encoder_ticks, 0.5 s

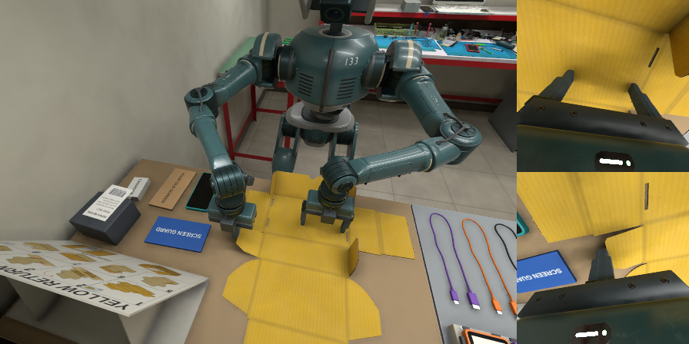R joints 85 24 -89 62 -94 87 -144, 587 -172 25, 0 -1 -100, -3 100 -1, 0. L joints 82 19 -89 81 -95 89 -117, 494 57 15, -5 0 -100, -2 100 0, 99. Torso joints 304. Base. Camera 901 -9 606, -68 -20 -71, -26 97 -2
3011,2322,1030,2752,977,3035,415,0,2983,2266,1035,2968,972,3056,715,99,304,0,0,2048

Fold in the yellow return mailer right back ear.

3050,2245,1054,2721,1003,3075,460,0,2973,2260,1028,2954,968,3049,705,100,303,0,0,2048
